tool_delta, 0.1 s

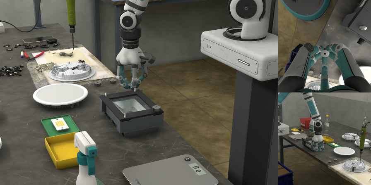R -31 657 1621, 0 100 -1, -100 0 5, 20, tips 0 -19 146, 19 -6 146, 12 15 146, -10 14 146, -16 -5 146. Camera 716, 0 39 92, 100 0 0

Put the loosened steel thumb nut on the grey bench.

R498499525500500539485t500508496i486504493m492489493r507491494l512504493
